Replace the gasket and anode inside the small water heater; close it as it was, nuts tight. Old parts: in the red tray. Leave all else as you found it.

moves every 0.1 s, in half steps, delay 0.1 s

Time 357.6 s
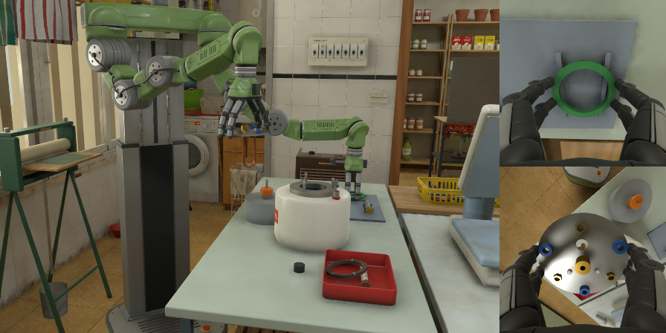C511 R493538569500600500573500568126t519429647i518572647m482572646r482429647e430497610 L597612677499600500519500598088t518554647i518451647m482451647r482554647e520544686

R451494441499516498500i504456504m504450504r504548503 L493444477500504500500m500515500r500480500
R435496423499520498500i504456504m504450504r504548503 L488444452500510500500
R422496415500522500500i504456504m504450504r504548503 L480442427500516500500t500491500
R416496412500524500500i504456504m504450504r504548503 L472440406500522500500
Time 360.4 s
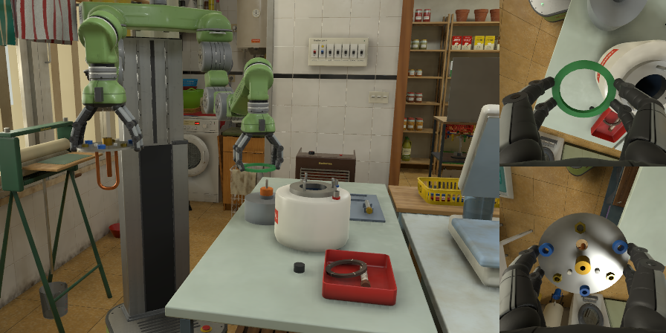C511 R414538512501600500600499504126t519429647i518572647m482572647r482429647e393499584 L498562567500600501598500520087t518554647i518451647m482451647r482553647e477526637

Ri504456504m504450504r504547503 L468496497498508501500
Ri504456504m504450504r504547503 L488498503
Ri504456504m504450504r504547503 L499498504501500502500
Ri504456504m504450504r504547503
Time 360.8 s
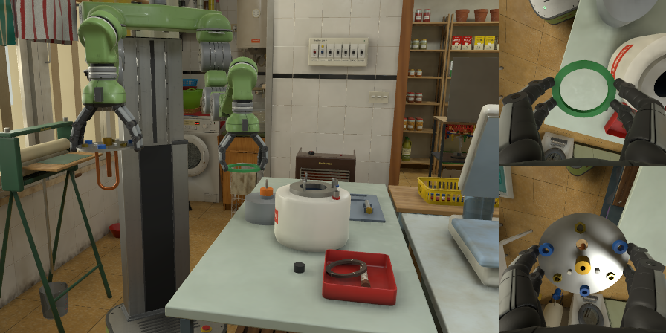C511 R414538512501600500600499504126t519429647i518572647m482572647r482429647e393498584 L492562566500600500599500515087t518554647i518451647m482451647r482553647e475526637

Ri504456504m504450504r504547503
Ri504456504m504450504r504547503
Ri504456504m504450504r504547503
Ri504456504m504450504r504547503 L502498506
Ri504456504m504450504r504547503 L504498507
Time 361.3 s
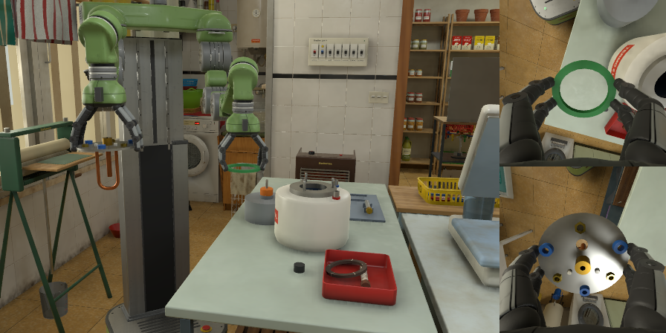C511 R414538512501600500600499504126t519429647i518572647m482572647r482429647e393499584 L492561566500600500599500516087t518554647i518451647m482451647r482553647e475526636

Ri504456504m504450504r504547503 L504498507
Ri504456504m504450504r504547503
Ri504456504m504450504r504547503
Ri504456504m504450504r504547503
Ri504456504m504450504r504547503 B500499501
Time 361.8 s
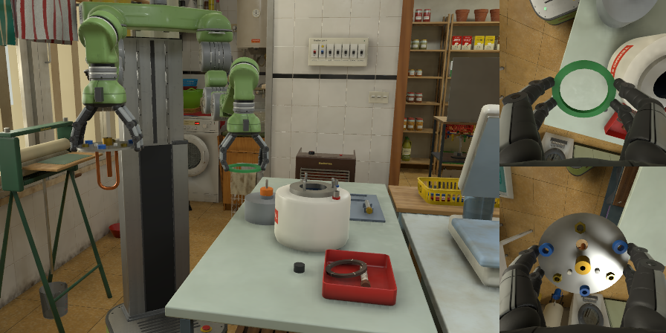C511 R414538512501600500600499504126t519429647i518572647m482572647r482429647e393499584 L492562566500600500599500516087t518554647i518451647m482451647r482553647e476526637

Ri504456504m504450504r504547503 B504495508
Ri504456504m504450504r504547503 B511486522
Ri504456504m504450504r504547503 L501500502 B519475538
Ri504456504m504450504r504547503 B526465552
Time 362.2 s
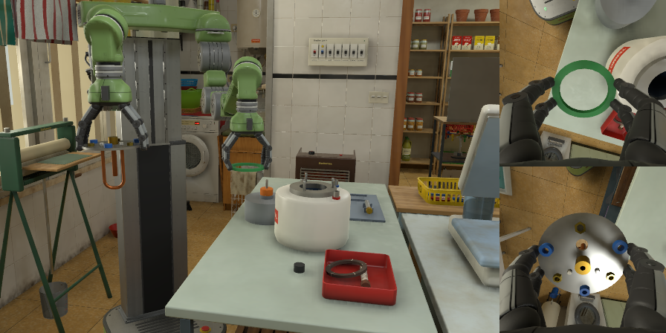C511 R422537508500600499600500510126t519429647i518572647m482572647r482429647e396499576 L497561566499600500598501521087t518554647i518451647m482451647r482553647e476526634

Ri504456504m504450504r504547503 B532459562
Ri504456504m504450504r504547503 B536455568
Ri504456504m504450504r504547503 B537454571
Ri504456504m504450504r504547503 B536455570
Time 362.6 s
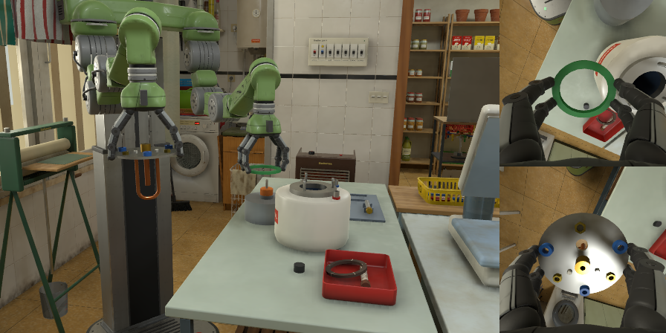C511 R444539491501600500596499526126t519429647i518572647m482572647r482429647e406499559 L508562562500600500593500538087t518554647i518451647m482451647r482553647e476526628

Ri504456504m504450504r504547503 B533459564
Ri504456504m504450504r504547503 L502496512 B528465555
Ri504456504m504450504r504547503 B522472544
Ri504456504m504450504r504547503 B514481529
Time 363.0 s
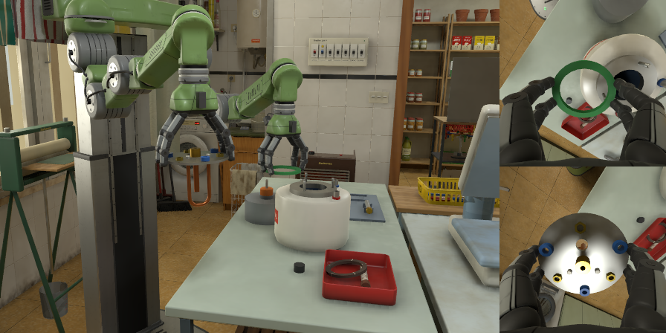C511 R473539480500600500589500545126t519429647i518572647m482572647r482429647e424498538 L522562562499600500583500555087t518554647i518451647m482451647r482553647e478526621

Ri504456504m504450504r504547503 B506491513
Ri504456504m504450504r504547503 B503494509
Ri504456504m504450504r504547503 B507486519
Ri504456505m504450504r504547504 B513473537
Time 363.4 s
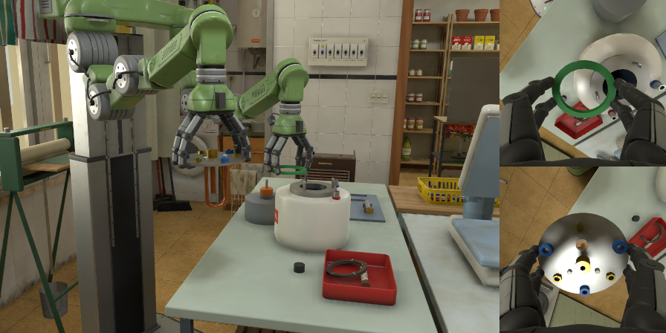C511 R479538480501600499587500549126t519429647i518572647m482572647r482429647e428498534 L524561564500600500581500559087t518554647i518451647m482451647r482553647e478526619

Ri504456505m504450504r504547504 B519463551
Ri504456505m504450504r504546504 B523455561
Ri504456504m504450504r504546503 B526450568
Ri504456504m504450504r504546503 B527448571
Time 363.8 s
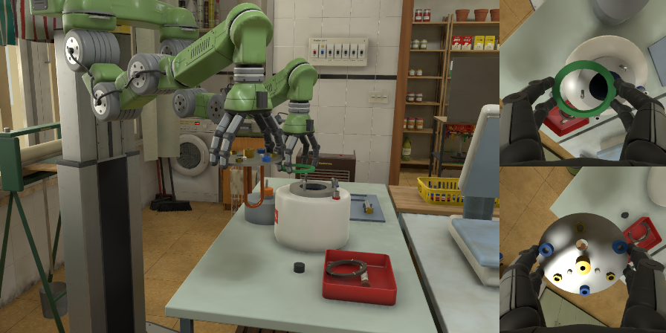C511 R499539476501600500579500561126t519429647i518572647m482572647r482429647e439499524 L532562566499600500571500570087t518554647i518451647m482451647r482553647e477526614

Ri504456505m504450504r504546504 B527450570
Ri504456505m504450504r504546504 B525454565
Ri504456505m504450504r504546504 Lt499492500i501517499m501516500r501479500 B521461556
Ri504456504m504450504r504546503 B516469544
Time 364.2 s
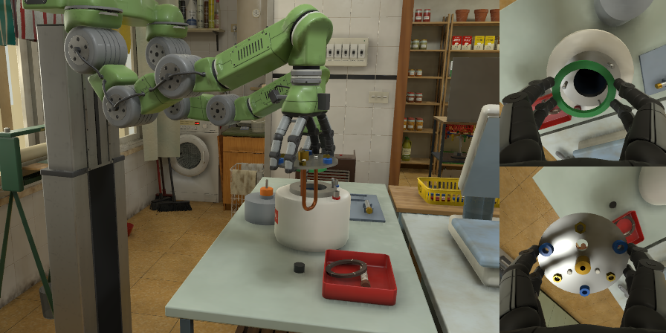C511 R529538476501600500564499577126t519429647i518572647m482572646r482429647e462498509 L541562571500600500554500584087t518554647i518451647m482451647r482553647e477526607

Ri504456504m504450504r504546503 B510480529
Ri504456505m504450504r504546504 B505491513
Ri504456505m504450504r504546504
Ri504456505m504450504r504546504
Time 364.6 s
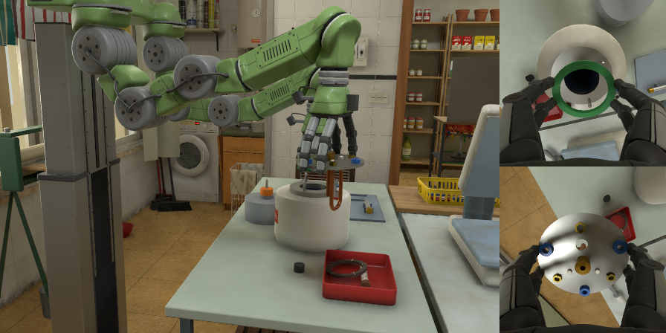C511 R537539477500600500560500580126t519429647i518572647m482572647r482429647e467498507 L544562573499600500550500587087t518554647i518451647m482451647r482553647e477526605

Ri504456505m504450504r504546504
Ri504456505m504450504r504546504
Ri504456505m504450504r504546504
Ri504456505m504450504r504546504
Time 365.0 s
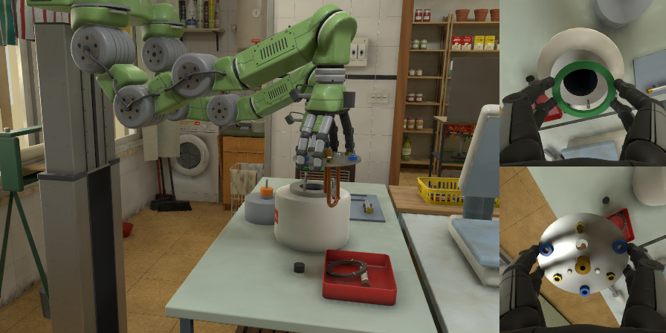C511 R536538479501600500560500580126t519429647i518572647m482572647r482429647e467498507 L543561574500600500550500587087t518554647i518451647m482451647r482553647e478526605

Ri504456505m504450504r504546504
Ri504456505m504450504r504546504
Ri504456505m504450504r504546504
Ri504456505m504450504r504546504 E499500
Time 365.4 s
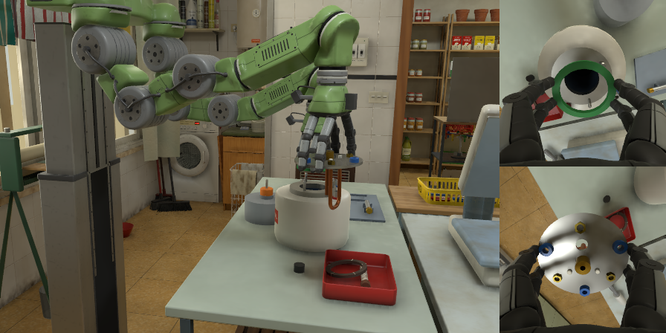C511 R537539478501600500560499580126t519429647i518572647m482572647r482429647e467498507 L543562573500600500550500587087t518554647i518451647m482451647r482553647e478526605

Ri504456505m504450504r504546504 E484500
Ri504456505m504450504r504546504 E455500
Ri504456505m504450504r504546504 E421500
Ri504456505m504450504r504546504 E394500
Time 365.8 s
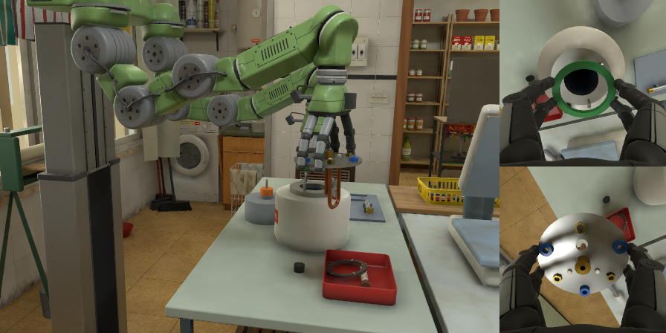C511 R537539478501600500560499580126t519429647i518572647m482572647r482429647e467499507 L543562573500600500550500587087t518554647i518451647m482451647r482553647e478526605

Ri504456505m504450504r504546504 E382500
Ri504456505m504449504r504546504 E388500
Ri504456505m504449504r504546504 E413500
Ri504456505m504449504r504546504 E448500
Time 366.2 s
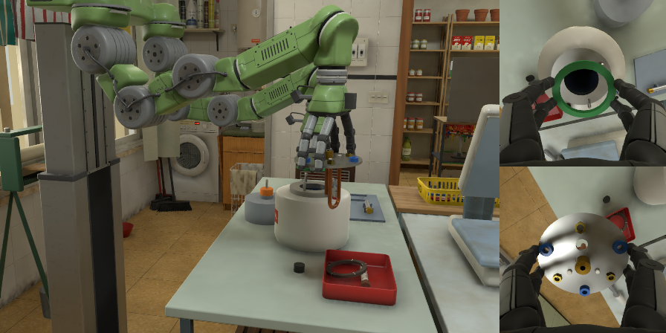C511 R536538478501600500560499580126t519429647i518572647m482572647r482429647e467499507 L543562573500600500550500587087t518554647i518451647m482451647r482553647e478526605

Ri504456505m504449504r504546504
Ri504456505m504449504r504546504
Ri504456505m504449504r504546504
Ri504456505m504449504r504546504
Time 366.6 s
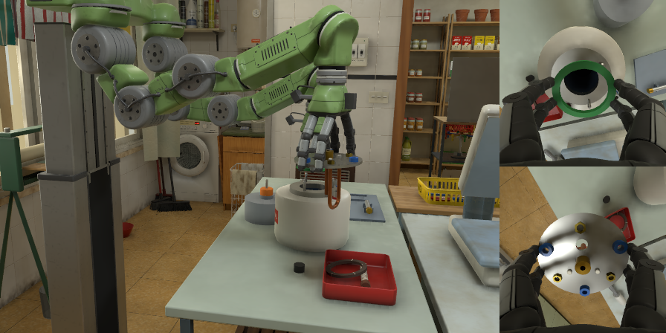C511 R536538478501600500560499580126t519429647i518572647m482572647r482429647e467499507 L543562573500600500550500587087t518554647i518451647m482451647r482553647e478526605

Ri504456505m504449504r504546504
Ri504456505m504449504r504546504
Ri504456505m504449504r504546504 L496498502500504500500
Ri504456505m504449504r504546504 L496498502500518500500
Ri504456505m504449504r504546504 L498498500500532500500
Ri504456505m504449504r504546504 L498500500500546500500
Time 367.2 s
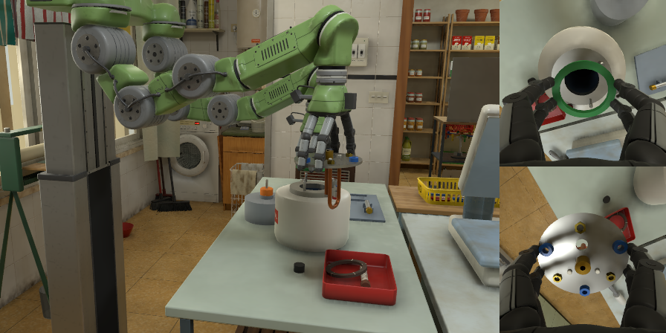C511 R536538478501600500560499580126t519429647i518572647m482572647r482429647e467499507 L543562573499600500557500582087t518554647i518451647m482451647r482553647e478526605

Ri504456505m504449504r504546504 L496500500500558498500
Ri504456505m504449504r504546504 L496500500500566498500
Ri504456505m504449504r504546504 L496500500498572500500
Ri504456505m504449504r504546504 L496500500498574500500
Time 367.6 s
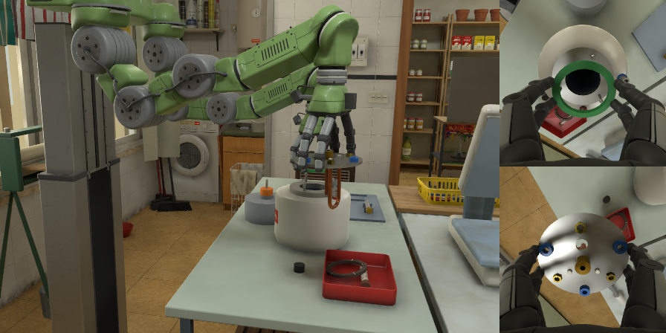C511 R536538478501600500560499580126t519429647i518572647m482572647r482429647e467498507 L543562572500600500590500543087t518554647i518451647m482451647r482553647e477524605

Ri504456505m504449504r504546504 L496502500500572498500
Ri504456505m504449504r504546504 L498500498500564498500
Ri504456505m504449504r504546504 L498500500500552500500
Ri504456505m504449504r504546504 L496500500500540500500
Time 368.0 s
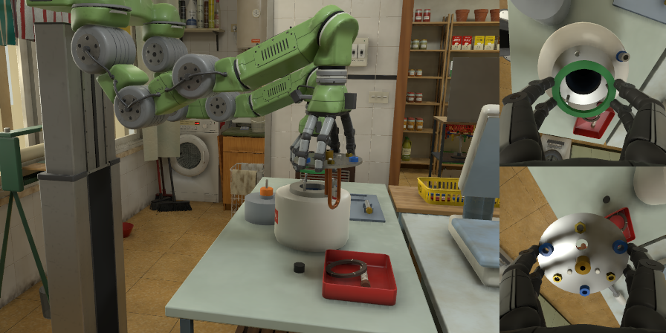C511 R536538478501600500560499580126t519429647i518572647m482572647r482429647e467499507 L543563571500600500600500497087t518554647i518451647m482451647r482553647e476522605

Ri504456505m504449504r504546504 L496500502500528498500
Ri504456505m504449504r504546504 L496498502500514500500
Ri504456505m504449504r504546504 L498496502500504500500
Ri504456505m504449504r504546504
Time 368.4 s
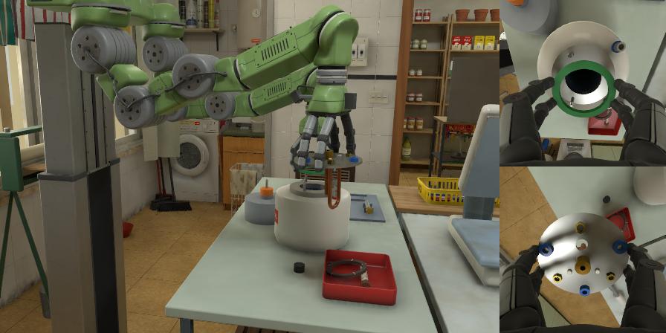C511 R536538478501600500560499580126t519429647i518572647m482572647r482429647e467499507 L543563571500600500599500484087t518554647i518451647m482451647r482553647e476521605

Ri504456505m504449504r504546504 Le494468505
Ri504456505m504449504r504546504 L496498504
Ri504456505m504449504r504546504
Ri504456505m504449504r504546504 L495506507498500500500
Ri504456505m504449504r504546504 L495516511
Ri504456505m504449504r504545504 L495522513
